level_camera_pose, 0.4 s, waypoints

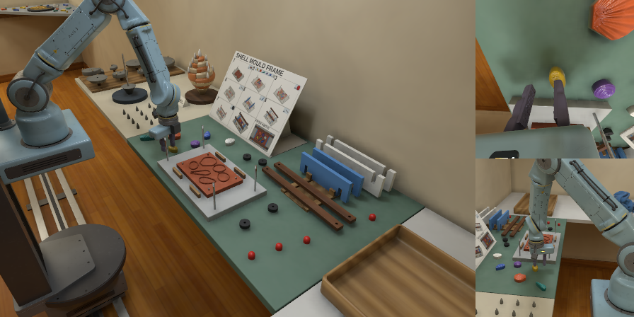R -241 624 1056, 0 100 1, 60 -1 80, 32. Base. Camera 657, 0 55 84, 100 0 0
R440656514500600501560499580032 B500500500

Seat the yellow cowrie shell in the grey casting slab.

R439644514499600501560500580032
